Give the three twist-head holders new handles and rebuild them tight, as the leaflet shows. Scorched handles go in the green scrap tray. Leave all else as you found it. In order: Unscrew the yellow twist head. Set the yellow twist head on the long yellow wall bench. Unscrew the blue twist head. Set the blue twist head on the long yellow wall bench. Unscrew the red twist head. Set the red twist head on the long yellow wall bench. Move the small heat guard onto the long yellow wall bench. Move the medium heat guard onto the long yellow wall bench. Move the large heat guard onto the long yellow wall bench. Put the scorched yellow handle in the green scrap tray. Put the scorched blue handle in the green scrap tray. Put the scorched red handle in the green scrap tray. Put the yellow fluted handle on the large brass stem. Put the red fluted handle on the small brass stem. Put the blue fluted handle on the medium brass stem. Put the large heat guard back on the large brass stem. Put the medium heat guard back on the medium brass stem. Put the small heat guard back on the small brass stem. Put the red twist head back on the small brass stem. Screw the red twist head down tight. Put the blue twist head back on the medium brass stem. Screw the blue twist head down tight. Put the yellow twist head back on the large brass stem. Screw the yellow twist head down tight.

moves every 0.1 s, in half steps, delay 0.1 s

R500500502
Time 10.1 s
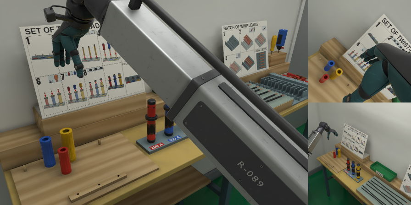C525 R441550413500600500431500572093t515490622i521603619m504605623r487605619l472601598e479513382

R500496502
R500482502e500482500
R500464502e500464500
R500452502e500452500
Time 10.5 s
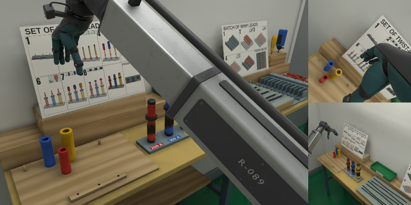C525 R441547413500600500431500572093t515490622i521603619m504605623r487605619l472601598e479512382

R500448502e500448500
R500450502e500450500
R500452502e502452502
R500458502e500458500
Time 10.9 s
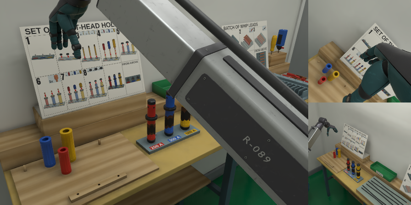C525 R441535413500600500431500572093t515490622i521603619m504605623r487605619l472601598e479499382

R500468502e502466500
R500482502e500480498
hold
hold
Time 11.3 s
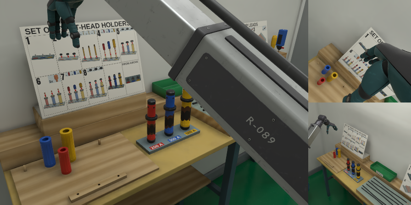C525 R441530413500600500431500572093t515490622i521603619m504605623r487605619l472601598e479494382

hold
hold
hold
B499495500
B498485500
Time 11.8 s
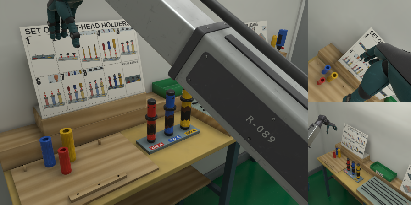C525 R441531413500600500431500572093t515490622i521603619m504605623r487605619l472601598e479494382

B496472500
R507500507 B494460500
B493450500
B492443501
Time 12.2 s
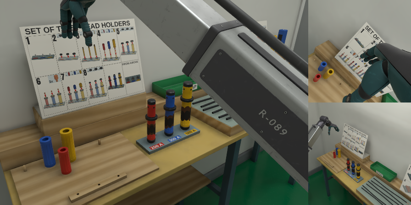C525 R450531419500600500431500572093t515490622i521603619m504605623r487605619l472601598e489494389

B491440501
B491440500
B492444500
B493451501
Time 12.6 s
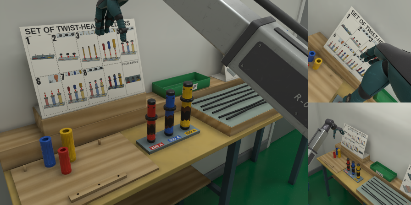C525 R470531434500600500430500572093t515490622i521603619m504605623r487605619l472601598e508494403

B495461500
B497474500
B498488500
hold
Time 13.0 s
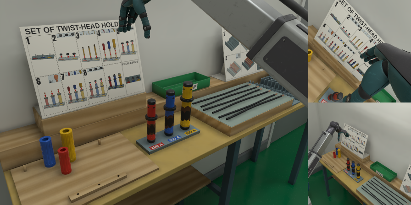C525 R484531444499600500430500572093t515490622i521603619m504605623r487605619l472601598e522494413

hold
hold
hold
hold
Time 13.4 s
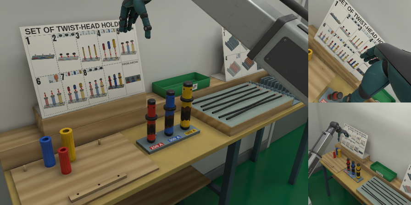C525 R484531444500600500430500572093t515490622i521603619m504605623r487605619l472601598e522494413

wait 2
Rr500499500
Ri501500500m501500500r500485503l500495503
Ri502500500r500456498l502473507
Ri502500500m502500500r503435474l506447497
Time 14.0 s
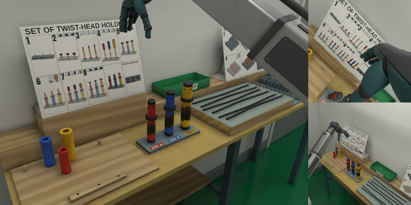C525 R484531444500600500430500572093t515490622i521603619m504605623r487601620l472600599e522494413

Rr504446459l509442475
Rr503473467l507461469
Rr501494484l505484475
Rr500498495l502495489
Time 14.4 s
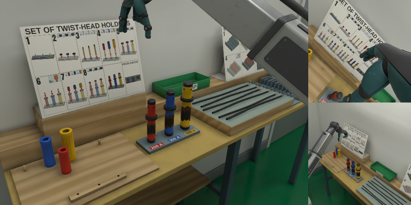C525 R484531444500600500430500572093t515490622i523603619m506605623r491534587l479537583e522494413

R502502504t500502500i500499500m500499500r501498494l502498495
R518514512500510500500t500505500i500496501m500495500
R535530526500524500500t500508500i500493502m500492500
R562552541500538500500t500510500i500491503m500490500
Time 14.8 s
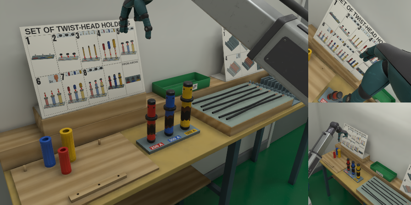C525 R486533445500600500434500575093t515494622i523601620m506602623r492532579l482532571e524497413

R581570554500550500500t500511500i500491503m500489500
R595580563500560500500t500505500i500492502m500495500
R599584566500564498500t500504500i500498501m500495500
R601584566500564498500t500503500i500497500m500497500
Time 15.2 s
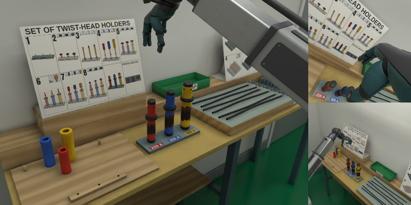C525 R501545455499600500461500592072t515504622i523591623m506592623r492532579l482532571e531507416

R601584566502564498500
R597582565502562498500t500511500i500494501m500494500r500499498l500500499
R590576561502558498500t500499500i501500500m500499500r500500499l500501500
R573560549502546498500t500498500i500501500
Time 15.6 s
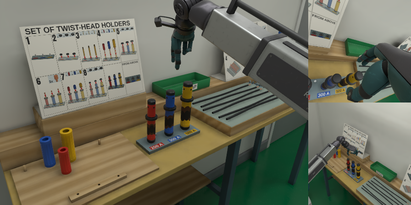C525 R521563468499600500506501600064t515509622i523587623m506588623r492531579l482532571e539522423

R551542534500532498500l500500501
R527522519500518498500t500499500
hold
hold
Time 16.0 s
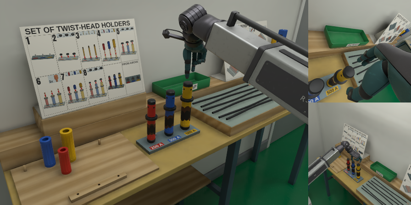C525 R533573476499600500531501595066t515507622i523588623m506588623r492532578l482532571e542530430

hold
hold
hold
R500502504
hold
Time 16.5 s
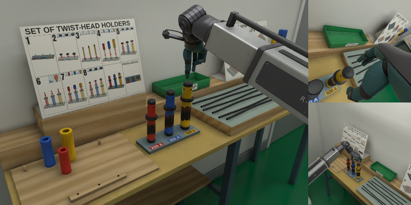C525 R533573476500600500531500595066t515507622i523588623m506588623r492532578l482532571e542531430

hold
hold
R500516516t500504500i500497500m500497500
R499534528500498500500t500506500i500495500m500495500
R499550526i500495500m500495500
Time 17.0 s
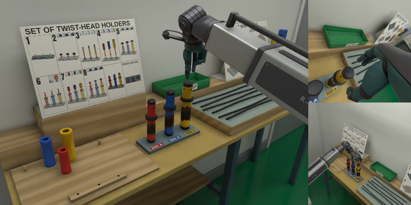C525 R533574477500600500531500595064t515508622i523587623m506587623r492532578l482532571e542532431

R500558516i500495500m500495500
R501556508i500495500m500495500
R500548504i500495500m500495500
R500528502t500502500i500495500m500495500
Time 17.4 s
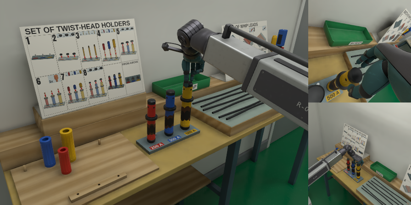C525 R533586481500600500531500595051t515513622i523580623m506580623r492532578l482532571e542543434

R500510502t500503500i500495500m500495500
Rt500504500i500495500m500495500
Rt500504500i500495500m500495500
Rt500503500i500495500m500495500
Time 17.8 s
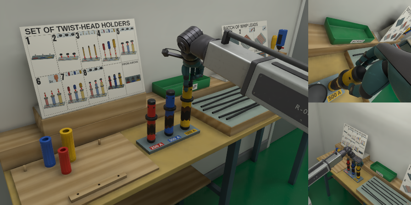C525 R533589481500600500531500595042t515517622i523574623m506573623r492532578l482532571e542544434

Rt500503500i500495500m500495500
Rt500505500i500495500m500495500
Rt499506500i500495500m500495500
Rt500502500i500499500m500499500
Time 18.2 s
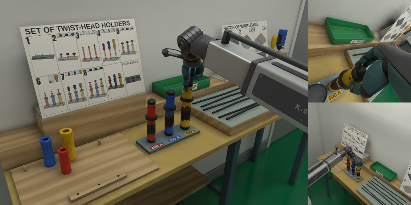C525 R533589481500600500531500595033t516520623i523568623m506568623r492532578l482532571e543544434

Rt501516496i499492498m500493497r500499497l501500498
Rt503529489i498485496m500486494r500499496l502499496
Rt504538483i498480494m499481491r500499496
Rt504536484r500499496l502499496
Rt503537484i497479494m499480491r500499496l502499496
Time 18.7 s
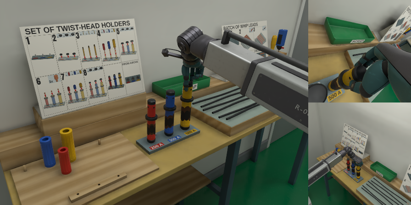C525 R533589481500600500531500595029t516523622i524566623m505567623r492531575l483531567e542544434

Rt502530489i497484496m500484494r500499496l501499496
Rt502527491i498486497m501486495r500499496l501499496
R500498500500496500500r500499496l501500497
R500498500500474500500i498485496r500499496l501500497
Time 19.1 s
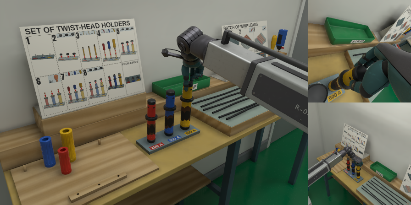C525 R533589481500600500530500595029t516522622i524567623m506567623r492529571l484530562e543544434

R498500502500446500500m500485494r500499496
R498500500500424500500t500531488i497483495m500484493r500499496l500501498
R496500500500410500500t498535486i498481495m500484493r500500496
R496500499500404500500t497537484i498478493m499482492l500501499
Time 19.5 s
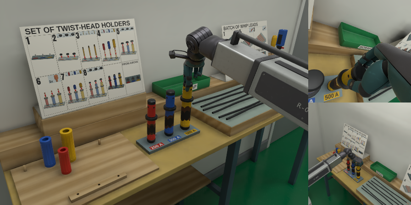C525 R533589481501600500497500600029t521522622i523567623m506565623r492528567l484530559e551544433

R496498499500410502500t496537484r499500497
R498498500500442502500t498534486i497481494m499483492r499500497l500500499
Rt502537484i497480494m500481491
Ri497481494r500501498
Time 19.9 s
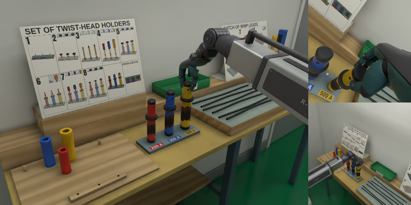C525 R532589481500600500442500582029t515522622i524566623m505566623r492528564l483531557e562544438

hold
hold
hold
R504500498t501520494i498490498m501490496
R505500495t500499500i501500500m500499500r500499500
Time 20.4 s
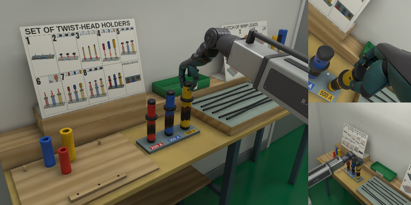C525 R532589481500600500441500581029t515523622i524567623m505567623r492529563l483531556e563544439

R509500491i500500499m499500500r500499500
R508500485i500499499r500500499
R497500476t500498500i499498500m500498499r500501500
R482500470t500498500i499496500
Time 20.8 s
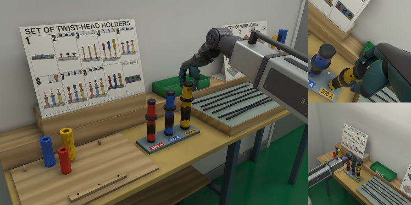C525 R533589479500600501441499581037t515522622i525573623m504574625r492528564l483531556e564544437

R471500475t500495500i499498500m501496498l500500501
R469502492t500494500i499505500m502497497r500499505l500500505
R478500521t500496500i499508500m502499497r500499506l500499507
R491500543t500499500r499501509l500501507
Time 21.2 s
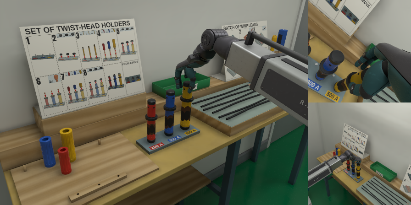C525 R528589476500600501441500581043t515516622i524573623m505575623r492528567l483530559e560544434

R509500543m500502500r499502507l500501505
R524500531t500501500m500502501r499501504
R532500526r500502504l500501506
R533502524t493506499l500501506
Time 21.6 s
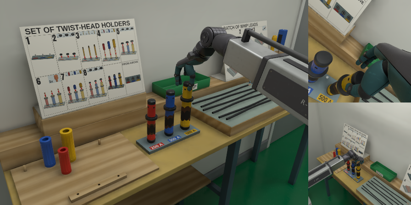C525 R530588483500600500441500581051t521511623i524578623m506578623r491530575l482531565e560544441

R542502511t492509499r500501502l500501502
R545502490t494510498l500501502
R529500474t499503499
R504500467t501499500
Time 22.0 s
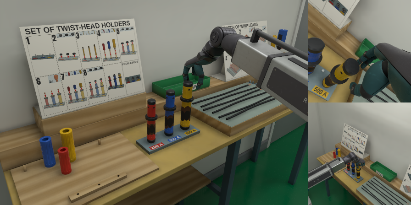C525 R539588483500600500441500581043t513520621i524578623m506578623r492531578l482532570e568544440

R482500470t502498501
R468500474
R464500470t501499500i501493500
R464500470i501490500
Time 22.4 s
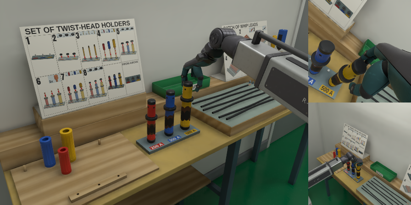C525 R535588478500600501442500581050t515518622i523584623m506581623r492531578l482532570e566544436

R464500482i500491500m501494499
R464500500i500498500m501491499
R475500529i500502500m500493499
R490500548m500499500
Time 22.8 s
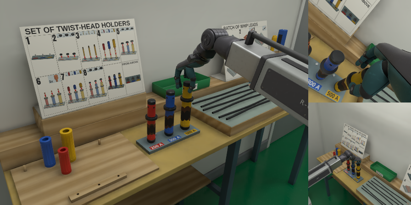C525 R528588476500600500441500581044t515517622i524576623m507577623r492531578l482532570e560544434

R510500545
R524500531m500502500
R532500526
R535502524t492505499
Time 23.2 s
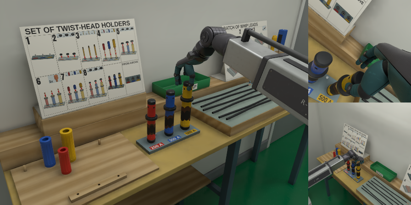C525 R530588483500600500441500581051t522512623i524578623m507578623r492531578l482532570e560544441

R544502511t490508499
R545502492t492509498
R529500474t498504499
R504500467t502500500
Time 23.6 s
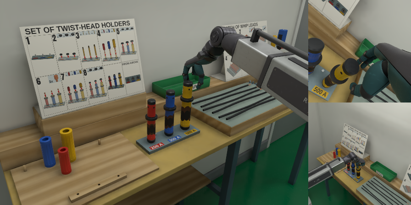C525 R539588484500600500441500581044t512519621i524578623m507578623r492531578l482532570e567544442

R482500470t503498501
R468500474
R464500472i501493500
R464500470i500491500
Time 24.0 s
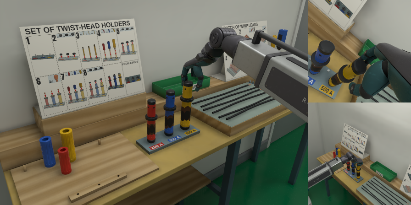C525 R535588478500600501442500581051t515517622i524584623m506581623r492531578l482532570e566544436

R464500482i500492500m501494500
R464500500i500497500m501491500
R475500527i500501500m500493499
R490502548m500499500
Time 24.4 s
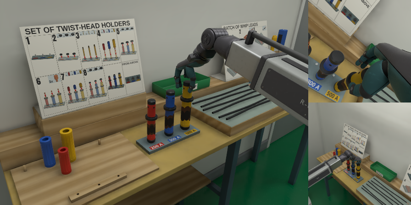C525 R528588476500600500441500581044t515517622i524576623m507577623r492531578l482532570e560544434

R510502545i500502500
R524500531m500502500
R533500524
R535500524t493506499
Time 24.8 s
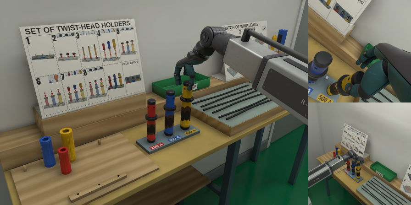C525 R531588484500600500441500581052t521510623i524578623m507578623r492531578l482532570e561543442

R542502511t492509498
R545502492t493510498
R531500488t498503499
R511498495t501499500
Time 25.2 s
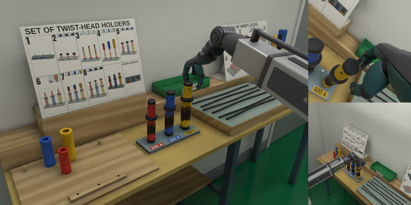C525 R539588484500600500441500581044t512519621i524578623m507578623r492531578l482532570e567544442

Rt503498501
Rt502498501
R500502498
R496502486
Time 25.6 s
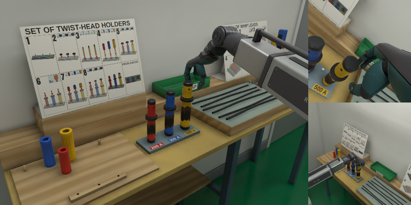C525 R540588484500600500441500581046t515517622i524578623m507578623r492531578l482532570e569544441

R491500475
R480500472
R470500471
R464500470498498500500i501493500
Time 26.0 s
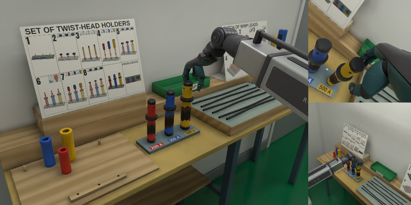C525 R536588479500600501442500581051t515517622i524585623m506580623r492531578l482532570e566544436

R464500472i500491500
R464500482i500492500m500493499
R466500500i500498500m500491499
R477500529i500501500
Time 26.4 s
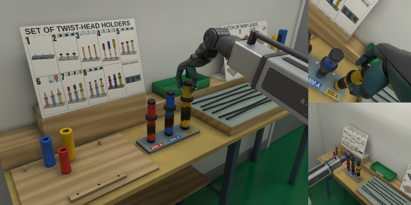C525 R529588475500600500441500581046t515517622i524576623m506579623r492531578l482532570e561544434

R490502548m500499500
R509502543i500502500m500502500
R524500531
R532500526
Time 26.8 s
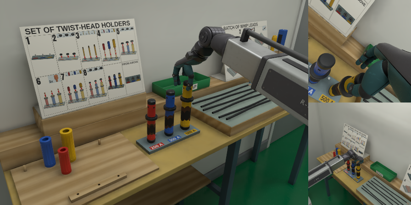C525 R529588483500600499441501581050t521512623i524578623m506578623r492531578l482532570e560543441

R535500524t493506499
R544502511t492509498
R545502490t493510498
R529500474t499503499
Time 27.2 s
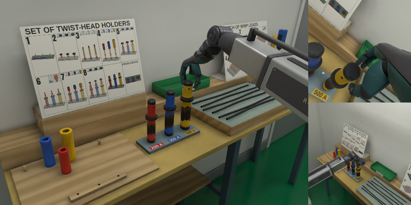C525 R538588484500600500441500581045t513518621i524578623m506578623r492531578l482532570e567544442

R504498469t502499500
R482500470
R468500472
R464500470i500493500
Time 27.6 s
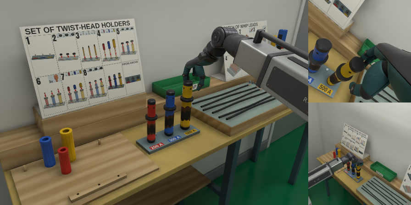C525 R536588479500600500441500581050t515518621i524585622m506580623r492531578l482532570e566543436

R464500472i500491500
R464500482t500499501i500492501m501494500
R464500500i500498501m501491500
R475500527i500501500
